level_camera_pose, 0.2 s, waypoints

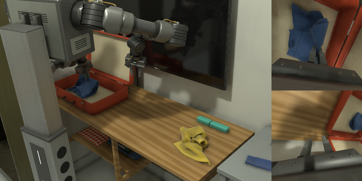R -50 721 1676, -7 94 34, -94 -17 28, 35. L -387 865 1986, 10 96 25, 71 -24 67, 7. Base. Camera 1727, -3 44 90, 100 7 0
R487680669493594534406483528035 L403716747510596525571476567007 B500500500

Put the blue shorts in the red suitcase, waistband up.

R488680669 L407720750510596527571474566004
